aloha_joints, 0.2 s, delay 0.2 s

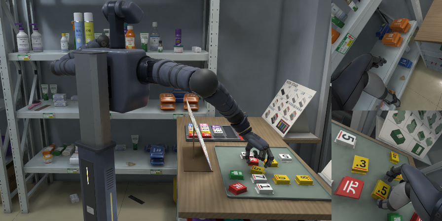R joints 86 121 -122 119 31 -62 106, 206 -624 49, 0 1 -100, 14 -99 -1, 56, tips 15 11 124, 23 82 125, 6 82 125, -10 40 66, -22 39 60. L joints 25 80 8 139 81 -94 47, 384 324 329, 0 0 -100, -100 0 0, 96, tips 15 12 123, 21 -106 124, 4 -106 125, -12 -107 122, -28 -104 102. Torso joints 730. Base. Camera -928 -967 571, 79 56 -26, 58 -81 0
[0.435, 1.405, 0.140, 2.419, 1.409, -1.644, 0.814, 1.00, 0.015, 0.012, 0.123, 0.021, -0.106, 0.124, 0.004, -0.106, 0.125, -0.012, -0.107, 0.122, -0.028, -0.104, 0.102, 1.499, 2.112, -2.126, 2.085, 0.533, -1.087, 1.858, 0.58, 0.015, 0.011, 0.124, 0.023, 0.082, 0.125, 0.006, 0.082, 0.125, -0.010, 0.040, 0.066, -0.022, 0.039, 0.060, 0.730, 0.000, 0.000, 0.000]

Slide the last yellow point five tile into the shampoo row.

[0.438, 1.407, 0.137, 2.419, 1.409, -1.642, 0.815, 1.00, 0.015, 0.012, 0.123, 0.021, -0.106, 0.124, 0.004, -0.106, 0.125, -0.012, -0.107, 0.122, -0.028, -0.104, 0.102, 1.499, 2.109, -2.144, 2.061, 0.524, -1.069, 1.869, 0.59, 0.015, 0.010, 0.124, 0.023, 0.082, 0.125, 0.006, 0.082, 0.125, -0.010, 0.040, 0.066, -0.021, 0.039, 0.060, 0.730, 0.000, 0.000, 0.000]
